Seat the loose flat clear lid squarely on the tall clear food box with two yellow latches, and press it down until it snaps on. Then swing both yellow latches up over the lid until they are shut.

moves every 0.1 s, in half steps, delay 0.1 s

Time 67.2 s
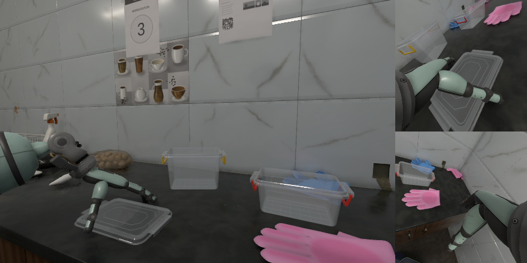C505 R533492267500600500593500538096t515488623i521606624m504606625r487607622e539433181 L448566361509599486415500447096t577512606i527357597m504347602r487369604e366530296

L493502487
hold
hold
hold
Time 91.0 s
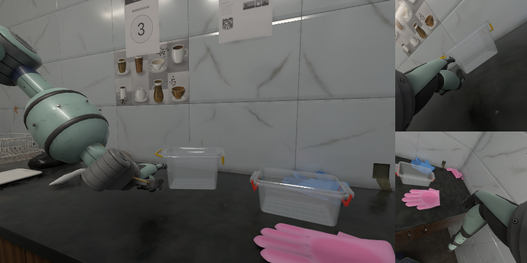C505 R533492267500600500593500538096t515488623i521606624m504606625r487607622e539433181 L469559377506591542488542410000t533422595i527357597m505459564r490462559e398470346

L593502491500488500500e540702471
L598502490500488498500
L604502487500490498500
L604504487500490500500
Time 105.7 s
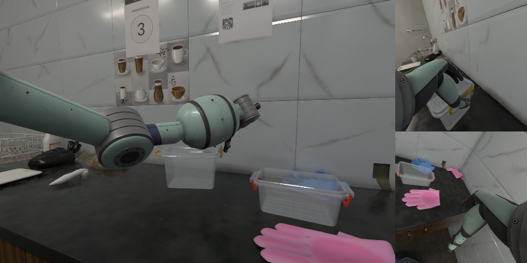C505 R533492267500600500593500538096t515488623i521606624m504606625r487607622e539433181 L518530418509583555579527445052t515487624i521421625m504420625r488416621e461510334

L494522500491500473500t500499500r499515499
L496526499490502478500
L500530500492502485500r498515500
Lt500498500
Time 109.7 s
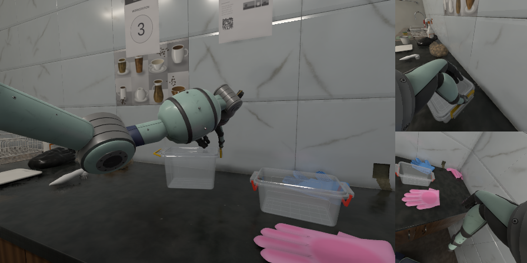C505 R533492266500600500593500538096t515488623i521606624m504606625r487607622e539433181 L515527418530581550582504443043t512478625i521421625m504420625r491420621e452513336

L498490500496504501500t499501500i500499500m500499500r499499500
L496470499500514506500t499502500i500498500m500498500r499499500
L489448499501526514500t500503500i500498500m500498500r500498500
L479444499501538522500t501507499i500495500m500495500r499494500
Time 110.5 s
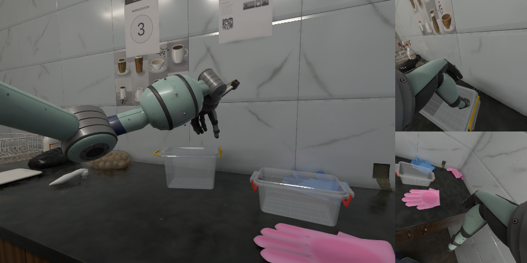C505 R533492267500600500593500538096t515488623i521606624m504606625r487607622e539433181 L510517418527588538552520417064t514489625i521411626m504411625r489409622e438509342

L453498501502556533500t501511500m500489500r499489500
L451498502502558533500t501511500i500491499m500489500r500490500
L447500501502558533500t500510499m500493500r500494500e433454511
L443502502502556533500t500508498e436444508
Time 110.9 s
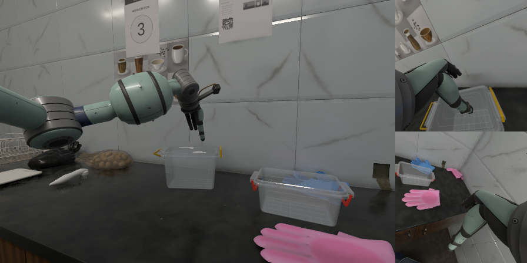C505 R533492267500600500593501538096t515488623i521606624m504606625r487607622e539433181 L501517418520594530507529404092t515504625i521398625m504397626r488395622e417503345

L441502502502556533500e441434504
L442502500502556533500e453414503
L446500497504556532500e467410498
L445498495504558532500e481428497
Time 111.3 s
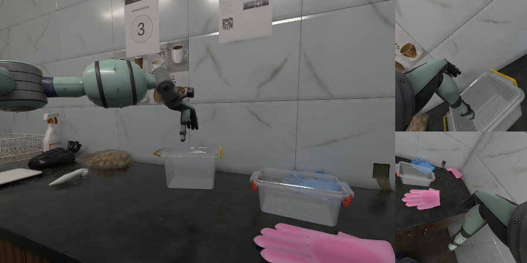C505 R533492267500600500593500538096t515488623i521606624m504606625r487607622e539433181 L491518418507597525460526412096t515512623i521395624m504394626r488393622e400481346

L447500493502558533500e490462494
L452496491503558530500e500490500
L456506490502558533500e505512503
L464512488502560533500e511540510
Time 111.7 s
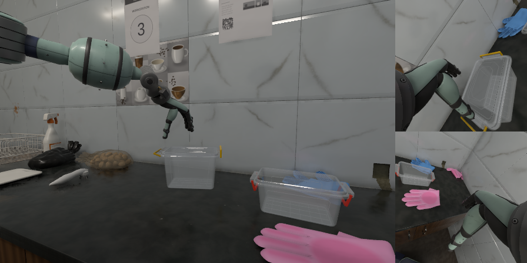C505 R533492267500600500593500538096t515488623i521606624m504606625r487607622e539433181 L481517419494596527423513437096t515512623i521395624m504394626r488393622e395460343

L472522488502560534500e519588520
L481524488501552531500e524606521
L485518489500530516500e525584518
hold
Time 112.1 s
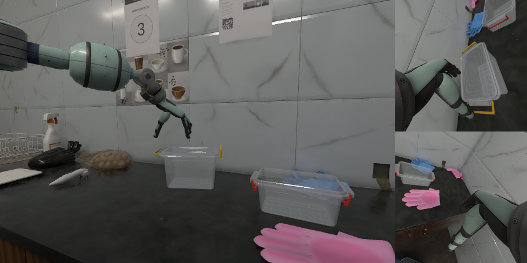C505 R533492267500600500593500538096t515488623i521606624m504606625r487607622e539433181 L476521419485593532404494472096t515512623i521395624m504394626r488393622e395466344

L489500488
hold
hold
hold
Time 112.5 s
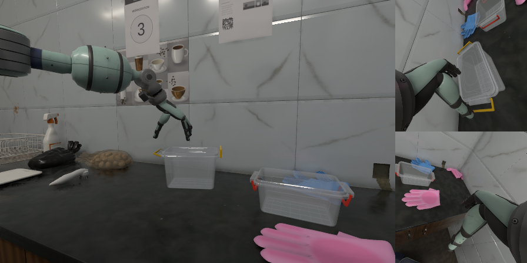C505 R533492267500600500593500538096t515488623i521606624m504606625r487607622e539433181 L476521419484593533403491476096t515512623i521395624m504394626r488393622e396468345

hold
hold
hold
hold
hold
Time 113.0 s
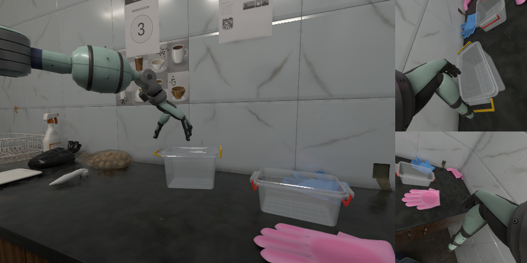C505 R533492267500600500593500538096t515488623i521606624m504606625r487607622e539433181 L476521419484593533403491476096t515512623i521395624m504394626r488393622e396468345

hold
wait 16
L485504489502500491500t500492501i500507501m500503499r500503500e502492500
L479506491504498483500t500490501i500509501m500506499r500507500e496456493
L473504492505494480500t500492501m500509500r500509500e489470490
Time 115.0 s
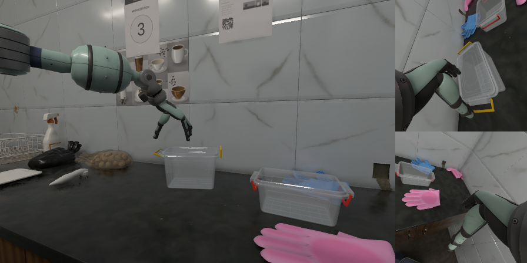C505 R533492267500600500593500538096t515488623i521606624m504606625r487607622e539433181 L475522419485593533403493476096t515510623i521397625m504395625r488394622e395464344

L475506490505494478500i500503500m500506500r500504500
L474508494505494478500t500497500m500501500r500504500
L475510498505496480500t500499500m500502500
L481512499503496481500
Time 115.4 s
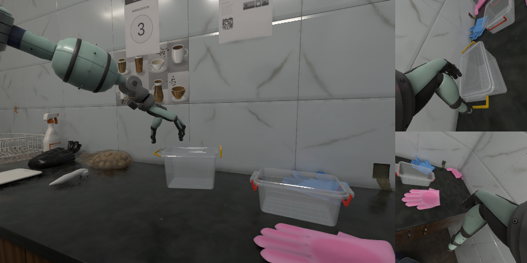C505 R533492267500600500593500538096t515488623i521606624m504606625r487607622e539433181 L471524418498593536405510470083t515501624i521404625m504402625r488402622e390455340

L485514498503498481500t500501500
L485514499504498483500
L484514500504498483500
L482514502506498482500
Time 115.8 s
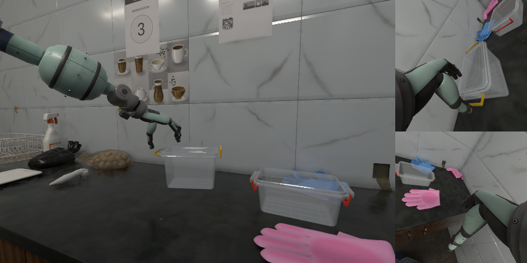C505 R533492267500600500593501538096t515488623i521606624m504606625r487607622e539433181 L469527418510591539408524468083t515502624i521404625m504404625r488404622e385457338

L484516502506498482500
L488516503504500484500
L494514501503500487500
L499512502503500489500
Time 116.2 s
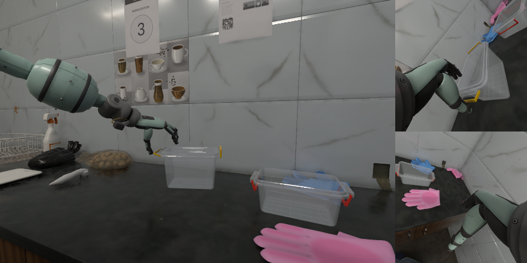C505 R533492267500600500593500538096t515488623i521606624m504606625r487607622e539433181 L467530418520588543412536468083t515502624i521404625m504404625r488404622e379465337

L497512503503500489500
L497514503503500489500
L500516500503500489500
L504520499
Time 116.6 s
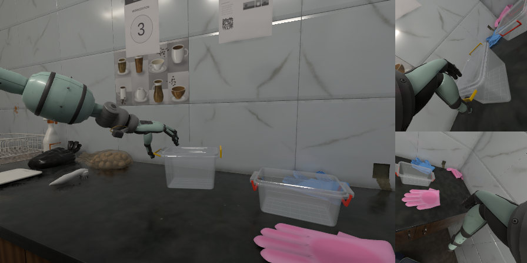C505 R533492267500600500593500538096t515488623i521606624m504606625r487607622e539433181 L468533419528585545416544469083t515502624i521404625m504404625r488404622e377475336

L504520501
hold
L500504498
L500504498500502500500i500502500
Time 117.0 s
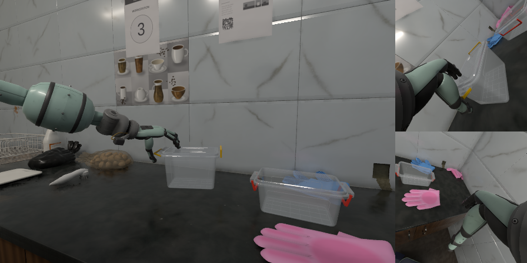C505 R533492267500600500593500538096t515488623i521606624m504606625r487607622e539433181 L469536419530584546417547469083t515502624i521403625m504404625r488404622e377480336

hold
Li501502501
hold
Li502503501
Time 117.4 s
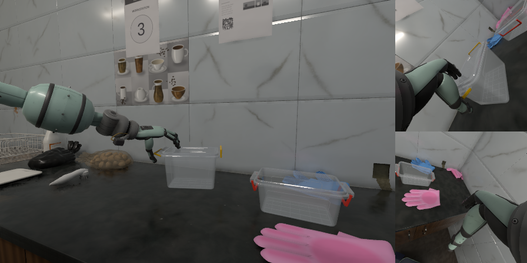C505 R533492267500600500593500538096t515488623i521606624m504606625r487607622e539433181 L469536419531583546417547470083t515502624i520403625m504404625r488404622e377481335

L498506499
L498510500
hold
Li502504501
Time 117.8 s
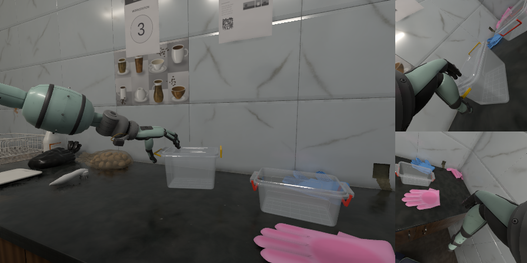C505 R533492267500600500593500538096t515488623i521606624m504606625r487607622e539433181 L469537419531583546417548470083t515502624i521403625m504404625r488404622e376482335

hold
Li502505501
L500508498499500502500t500496500i501504500m500502500r500502500
L500508500498500500500t500493500i500507500m500506500r500505500
L502506500499500496500t500490500i500510500m500509500r500508500
L502506500501500496500t500489500i501513501m500511500r500510500
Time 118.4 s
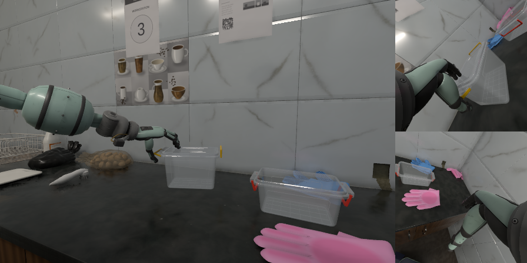C505 R533492267500600500593500538096t515488623i521606624m504606625r487607622e539433181 L470537419532583546418549470076t515497624i520405625m504407625r488407622e376483335

L502504500501500496500t500499500i501504501m500504500r500506500
L500504500t500495500i501505501m500501500r500502500
L500502500497500503500m500499500
L500500500496500509500
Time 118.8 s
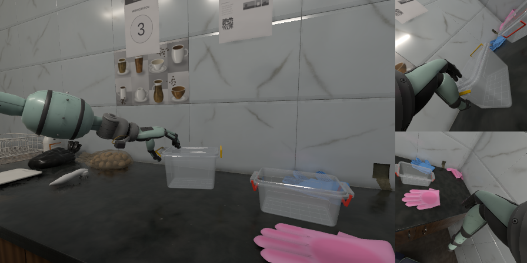C505 R533492267500600500593500538096t515488623i521606624m504606625r487607622e539433181 L471536419535581547420552470065t515490624i521409625m504412625r488415622e376487334

L500498500495500514500e535460526
L502498500495500514500
L504498501495500514500t500494500i500508500m500504500r500502500
L502500501495500514500t500493500i500508500r500504500
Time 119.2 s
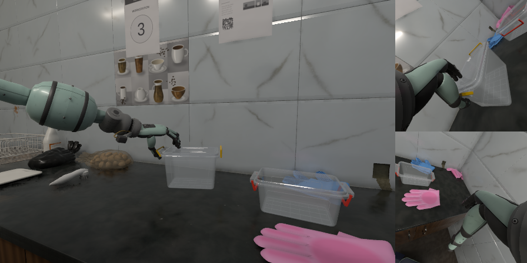C505 R533492267500600500593500538096t515488623i521606624m504606625r487607622e539433181 L471535419529584545416545469061t515487624i521410625m504411625r488415622e378480336

L502500501495500514500t501492500i500509500m500504500
L502500501495500514500t501490499i501511500m500504500r500503500
L503500503494500516500t500488499i501512500
L503498503493500522500t500487498i501513500m500503499r500502500e549486523
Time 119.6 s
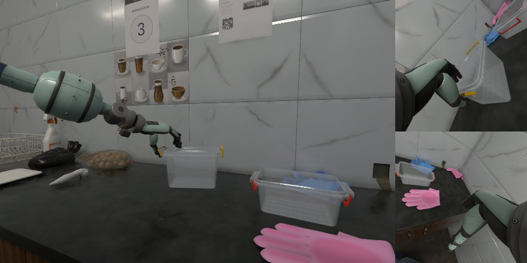C505 R533492267500600500593500538096t515488623i521606624m504606625r487607622e539433181 L472534419522588543413537468058t516486625i520411625m504417625r488419622e381472338

L503498505492500527500t501486498i500514500m500503499r500502500
L501500506493500529500t502485498i500514500m500503500r500503500
L499502504494498526500t502484498i500515500m500503500
L497506503496498516500i500515499m500503500r500503500
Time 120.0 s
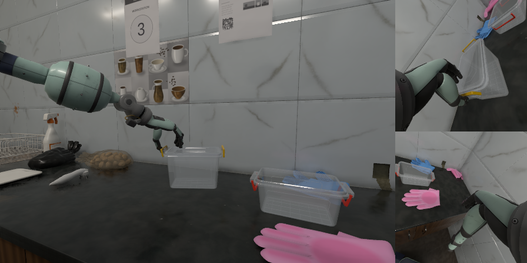C505 R533492267500600500593500538096t515488623i521606624m504606625r487607622e539433181 L473532419507592539408521468049t514481624i521413625m504421625r488422622e386469340

Lt502487498i500516499
Lt502492498i500513499m500501500
Lt502495499i500511500m500499500
L497512503497500511500t501498499i500509500m500498500
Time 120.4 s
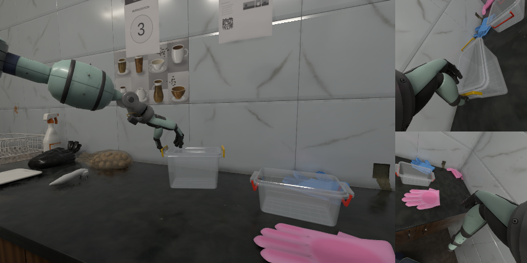C505 R533492267500600500593500538096t515488623i521606624m504606625r487607622e539433181 L473531419505592538407519467048t514481624i521413625m504423625r488424622e386469341

L499514504494500524500t501499500m500497500
L501518504490498535500t501499500i500508500
L499524504489498538500t501498500
L497530505490498533500t501502500i501507501m500500501r500496500
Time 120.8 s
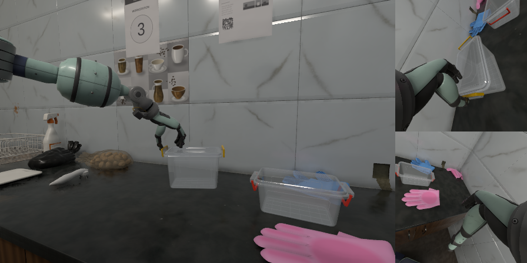C505 R533492266500600500593500538096t515488623i521606624m504606625r487607622e539433181 L474530419493593535406505467053t514485624i519414624m504420625r488424622e390471343

L493534506494498524500i502509501
Li502509501
Li502510501m500501500
Lt502498500i502511501
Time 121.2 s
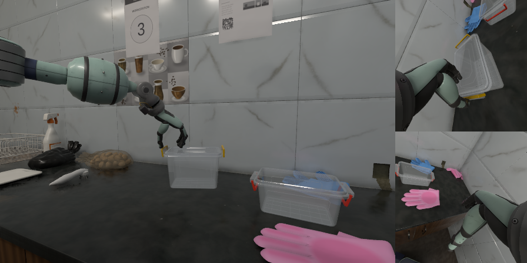C505 R533492266500600500593500538096t515488623i521606624m504606625r487607622e539433181 L474529419485593533406497467055t514487624i519416625m504420626r488420622e394474344

Lt501488500
Lt498482500
Lt496483500
Lt496485499
Lt500491499
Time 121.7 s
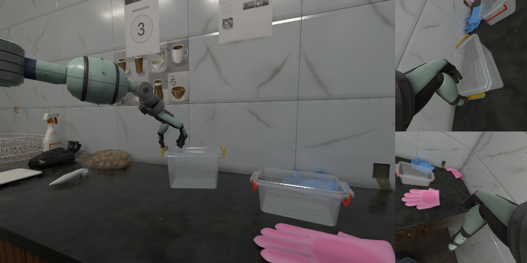C505 R533492266500600500593500538096t515488623i521606624m504606625r487607622e539433181 L474529419485593534406497467046t510478625i519415625m504421626r488420622e394474344

Lt504495500
Lt508496500
Lt511496500
Lt513496500
Lt515497500
Lt515497500
Lt515497500
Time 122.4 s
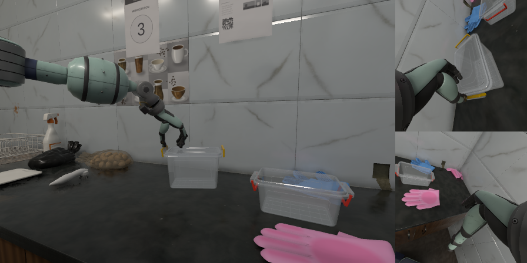C505 R533492266500600500593500538096t515488623i521606624m504606625r487607622e539433181 L474529420485593534406496467042t512475625i520415625m504421625r488420622e394474344

hold
Lt514515500i499500500
Lt516525498i500499500
Lt516524497i501499500
Lt510514497
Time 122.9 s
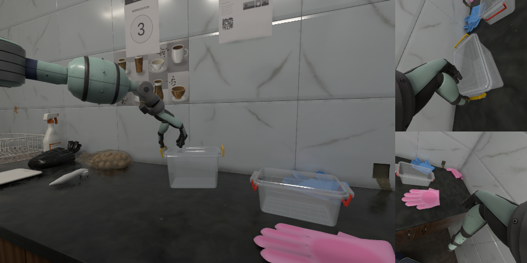C505 R533492266500600500593500538096t515488623i521606624m504606625r487607622e539433181 L474529419484593533406496467056t518488625i519414625m504421625r488420622e394474345

Lt494504498i502501501
Lt486499500
Lt487493501
Lt493491502
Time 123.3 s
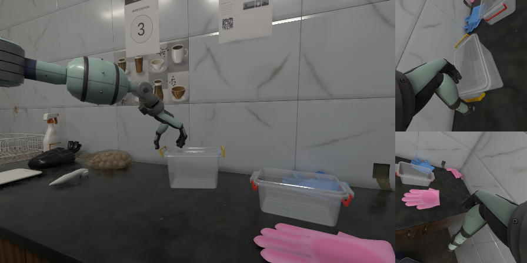C505 R533492266500600500593500538096t515488623i521606624m504606625r487607622e539433181 L474529419485593533406497467069t520501623i518414624m504421625r488420622e394474344

hold
Lt499496501
Lt500498500
hold
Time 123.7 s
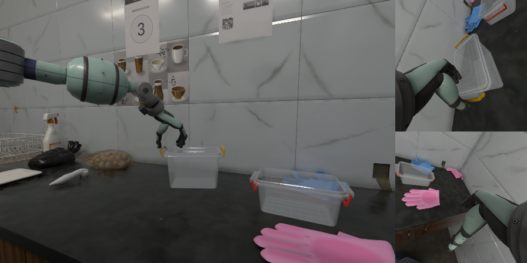C505 R533492266500600500593500538096t515488623i521606624m504606625r487607622e539433181 L474529419485593534406497467059t513491624i518414624m504421625r488420622e394474344

Lt500499500
L489538505496498507500
L489542505498498500500
L489542505498500499500
L489540505497500503500
Lt502499500
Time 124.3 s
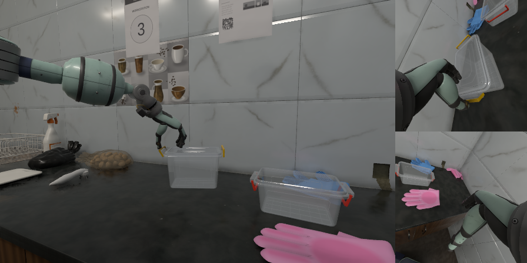C505 R533492266500600500593500538096t515488623i521606624m504606625r487607622e539433181 L474530419490593535406502467060t512492624i518414624m504421625r488420622e392472343

Lt504498500
Lt506499500
Lt510490500
Lt508484500
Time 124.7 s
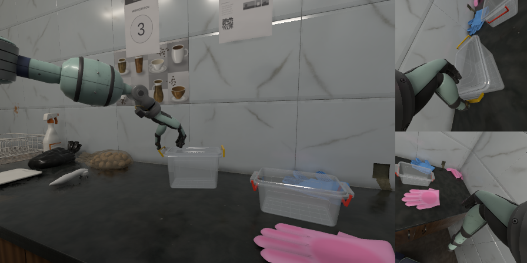C505 R533492266500600500593500538096t515488623i521606624m504606625r487607622e539433181 L474530419491593535406503467061t513492624i518413624m504421625r488420622e391472343

Lt505485500
Lt502486500i502503501
Lt500487500
Lt499488500
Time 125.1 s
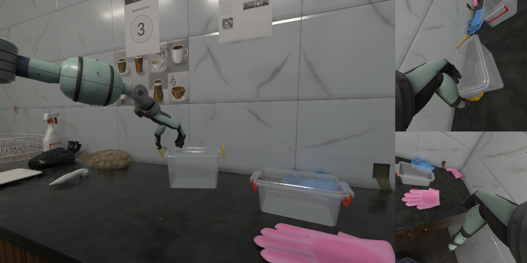C505 R533492266500600500593500538096t515488623i521606624m504606625r487607622e539433181 L473530419490593535406503467057t512488625i518411624m504421625r488420622e391472343

Lt499488499
Lt499488499
Lt501489499
Lt503491500
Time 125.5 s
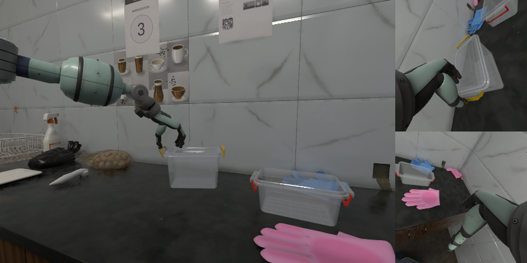C505 R533492266500600500593500538096t515488623i521606624m504606625r487607622e539433181 L473530419490593535406503466054t508485625i518411624m504421625r488420622e391472343

Lt506492500
Lt508492500
Lt509492500
Lt512509500i499500500
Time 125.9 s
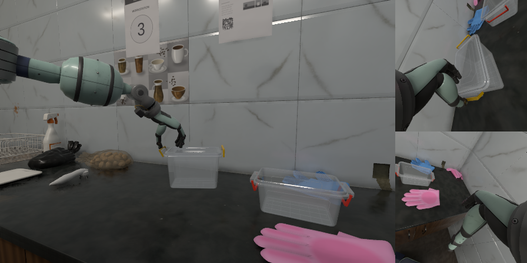C505 R533492266500600500593500538096t515488623i521606624m504606625r487607622e539433181 L473530419490593535406503467054t509485625i518411624m504421625r488420622e391472343

Lt515514499i499500500
Lt516516499
Lt513509499i501499501
Lt503502500
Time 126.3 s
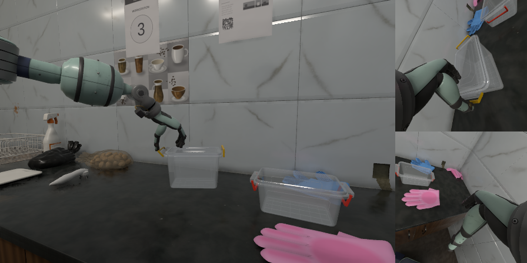C505 R533492266500600500593500538096t515488623i521606624m504606625r487607622e539433181 L474530419491593535406503467070t522501624i516412624m504421625r488420622e391472343

Lt494500500
Lt494500500
Lt497501500
hold
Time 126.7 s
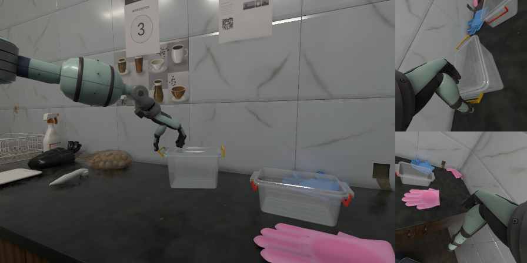C505 R533492266500600500593500538096t515488623i521606624m504606625r487607622e539433181 L474530419491593535406504467071t519503624i516413624m504421625r488420622e391472343

hold
L491538506497498505500
L491540506498498499500
L491542506499500496500
L491542506497500497500
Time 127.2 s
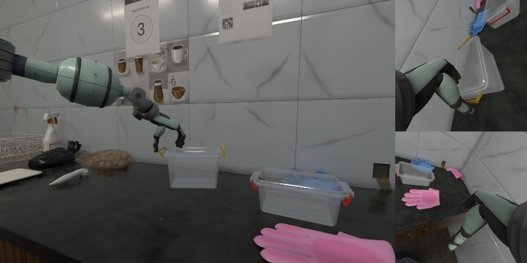C505 R533492266500600500593500538096t515488623i521606624m504606625r487607622e539433181 L473531419496593536406509467072t519503624i516412624m504421625r488420622e390471343

L493538506496498501500
hold
hold
hold
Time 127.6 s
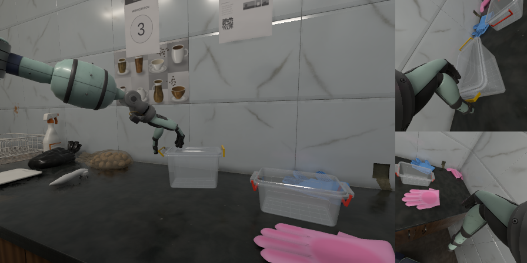C505 R533492266500600500593500538096t515488623i521606624m504606625r487607622e539433181 L473532419501593537407515466073t519503624i516411624m504421625r488420622e388470342

Lt499494500
Lt497475501
Lt494471502
Lt492466498
Lt493464492
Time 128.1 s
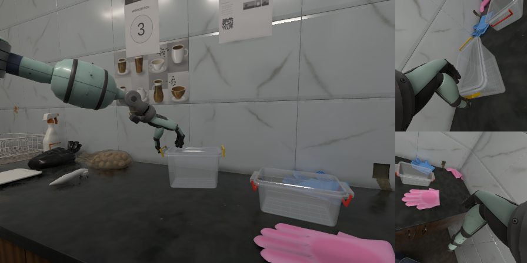C505 R533492266500600500593500538096t515488623i521606624m504606625r487607622e539433181 L473532419501593537407515466054t516484625i516411624m504421625r488420622e388470342

Lt496464491
Lt501466489
Lt506467490
Lt511468489
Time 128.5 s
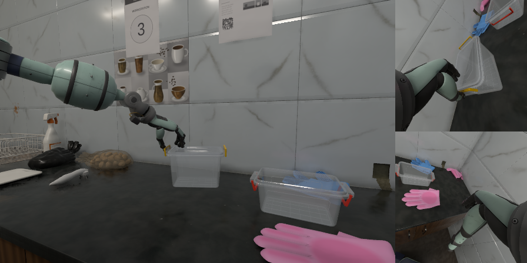C505 R533492267500600500593500538096t515488623i521606624m504606625r487607622e539433181 L473532420501593537407515466045t508466625i516402623m503411625r488420622e388470342

Lt515469489
Lt517470488
hold
hold
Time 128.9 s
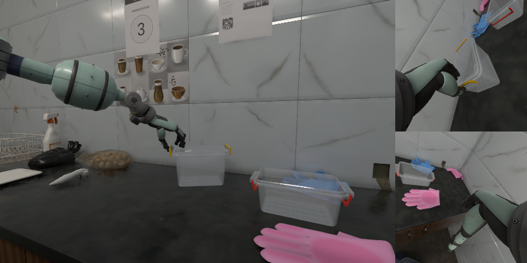C505 R533492267500600500593500538096t515488623i521606624m504606625r487607622e539433181 L473532420501593538407515466036t519455624i516401623m503407625r488420622e388470342

hold
hold
L496528501491500515500
L496526501490500519500
